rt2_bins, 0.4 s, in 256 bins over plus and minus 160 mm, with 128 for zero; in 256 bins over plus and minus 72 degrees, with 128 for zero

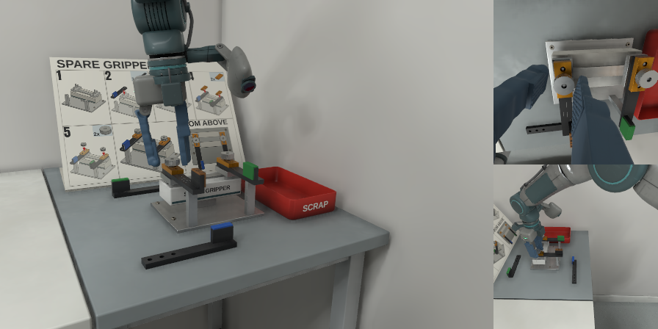R 656 -356 102, -1 -12 -99, -18 -98 12, 36. Base. Camera -23 -195 280, 89 -38 -26, -39 -92 3

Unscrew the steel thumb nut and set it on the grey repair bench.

0 128 129 127 128 128 128 255 128 128 128
